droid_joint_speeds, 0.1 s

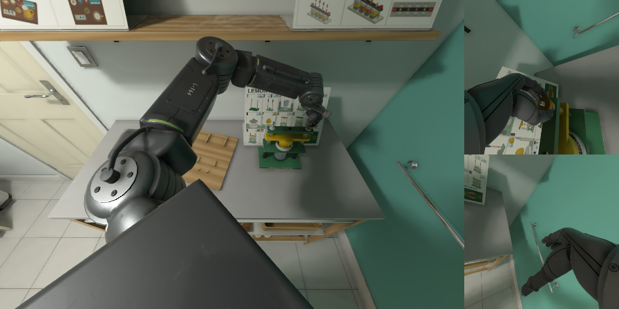R joints 132 57 -118 115 -97 67 -122, 520 -229 406, 0 0 -100, 100 0 0, 81, tips 13 -10 103, 18 89 104, 3 90 105, -11 90 102, -24 88 86. L joints 102 37 -118 79 78 -43 45, 662 202 239, -1 1 -100, -99 13 2, 22, tips 14 -23 104, 20 -57 105, 5 -58 105, -9 -36 47, -18 -35 43. Torso joints 819. Base. Head 48 52. Camera 105 57 662, 41 46 -79, 74 -67 0

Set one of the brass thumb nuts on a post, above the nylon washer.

[0.00, 0.00, 0.00, 0.00, 0.00, 0.00, 0.00, 0.00, 0.000, 0.000, 0.000, 0.000, 0.000, 0.000, 0.000, 0.000, 0.000, 0.000, 0.000, 0.000, 0.000, 0.000, 0.000, -0.63, -0.02, 0.99, -0.81, 1.61, -0.58, -3.48, 0.91, 0.000, 0.000, 0.000, 0.000, 0.000, 0.000, 0.000, 0.000, 0.000, 0.000, 0.000, 0.000, 0.000, 0.000, 0.000, 0.000, 0.000, 0.000, 0.00, 0.00, 0.00]
